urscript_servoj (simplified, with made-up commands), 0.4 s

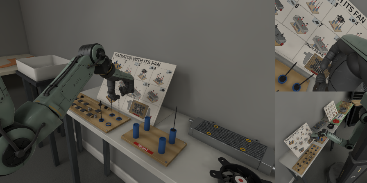R joints -70 0 119 -13 -77 16, 275 464 115, 8 9 -99, 60 79 12, 3, tips 22 40 129, 24 72 130, 8 52 90, -13 48 80. Torso joints 735. Base. Camera 384 -228 445, -5 92 -39, 100 7 4
servoj([-1.2297, 0.0031, 2.0842, -0.2231, -1.3518, 0.2707])
rq_move(248)
set_thumb([0.022, 0.040, 0.129])
set_index([0.024, 0.072, 0.130])
set_middle([0.008, 0.052, 0.090])
set_ring([-0.013, 0.048, 0.080])
set_torso([0.735])
set_base([0.000, 0.000, 0.0000])

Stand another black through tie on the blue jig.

servoj([-1.2429, 0.0052, 2.0776, -0.2254, -1.3482, 0.2841])
set_index([0.024, 0.072, 0.131])
set_middle([0.008, 0.053, 0.089])
set_ring([-0.013, 0.048, 0.079])
set_base([0.000, 0.000, 0.0003])
